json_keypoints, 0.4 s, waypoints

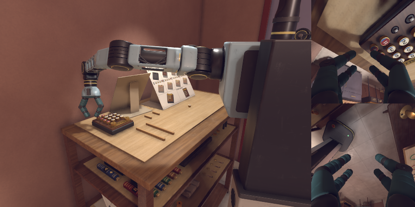R 382 -236 218, -12 -9 -99, 58 -81 0, 49, tips 19 -32 131, 19 32 131, -19 32 131, -19 -32 131. L 141 725 80, -28 -10 -96, 30 -95 1, 28, tips 19 22 132, 19 -22 131, -19 -22 131, -19 22 131. Base. Camera -598 251 418, 92 20 -33, 21 -98 0
{"right": {"points": [396.5, -225.1, 336.4, 362.1, -208.2, 217.6, 401.8, -264.0, 217.9], "thumb": [18.6, -32.4, 130.7], "index": [18.6, 32.3, 131.3], "middle": [-18.6, 31.8, 131.1], "ring": [-18.6, -31.5, 130.7]}, "left": {"points": [174.6, 736.9, 194.5, 148.4, 702.4, 80.0, 134.1, 748.0, 79.5], "thumb": [18.5, 22.0, 131.5], "index": [18.6, -22.0, 131.2], "middle": [-18.6, -21.7, 131.1], "ring": [-18.6, 21.8, 131.0]}, "base": [0.0, 0.0, 0.000]}

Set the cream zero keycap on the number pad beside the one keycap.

{"right": {"points": [395.9, -227.3, 336.8, 361.7, -210.4, 218.0, 401.2, -265.9, 218.3], "index": [18.6, 32.4, 131.2], "middle": [-18.6, 31.9, 131.0], "ring": [-18.6, -32.3, 130.7]}, "left": {"points": [175.1, 735.0, 207.6, 148.1, 700.9, 93.3, 133.8, 746.6, 93.1], "thumb": [18.5, 22.6, 131.2], "index": [18.6, -22.7, 131.3], "middle": [-18.6, -21.7, 131.0], "ring": [-18.6, 21.4, 131.0]}, "base": [0.0, 0.4, 0.000]}
